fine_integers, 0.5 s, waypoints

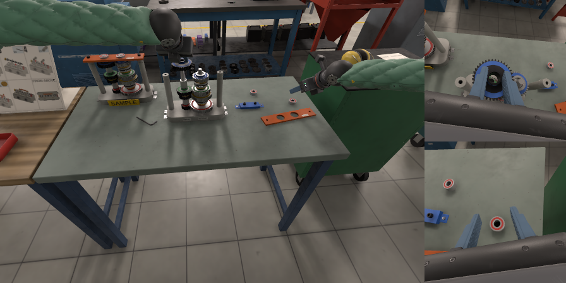R 911 -471 75, 67 24 -71, 34 -94 0, 52. L 884 30 250, 70 -13 -71, -18 -98 0, 26. Base. Head -6 45. Camera 145 -11 575, 69 -7 -72, -10 -100 0
91079,-47138,7530,-27449,-4789,-11411,5218,88447,3013,25010,28302,-2567,11738,2637,0,0,0,-968,7926

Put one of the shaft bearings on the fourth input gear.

91070,-46817,7491,-27449,-4781,-11406,5217,88401,3241,25059,28296,-2569,11759,0,-2,5,6,-975,7926
